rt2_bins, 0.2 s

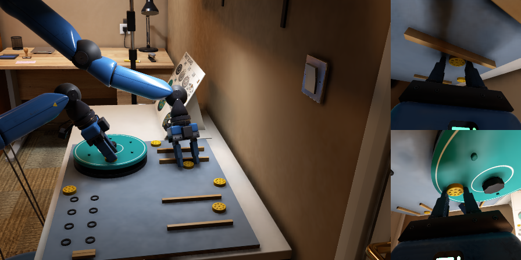R 420 -15 858, 51 1 -86, -2 100 1, 36. L 664 -3 811, 14 -48 -87, 96 27 0, 47. Base. Camera 474 -1076 1388, 18 90 -39, 98 -18 4

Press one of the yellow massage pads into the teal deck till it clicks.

0 127 128 135 128 128 128 183 128 128 128 128 128 128 128 128 128 128
